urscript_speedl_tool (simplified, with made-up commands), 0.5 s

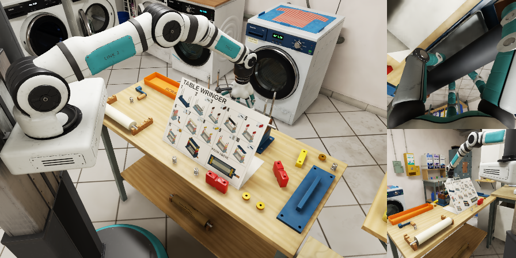R 192 752 970, -1 100 1, 67 0 74, 70, tips 0 -33 146, 110 -36 130, 28 39 151, -28 40 150, -112 -36 129. Base. Camera 879, 0 67 75, 100 1 0

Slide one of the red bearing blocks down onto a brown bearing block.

speedl(in_tool([0.000, 0.000, 0.005, 0.00, 0.00, 0.00]), a=5)
rq_move(135)
set_thumb([0.000, 0.008, 0.002])
set_index([0.000, 0.000, 0.000])
set_middle([-0.002, -0.003, -0.005])
set_ring([0.000, -0.004, -0.005])
set_little([0.000, 0.000, 0.000])
set_base([0.000, 0.000, 0.000])
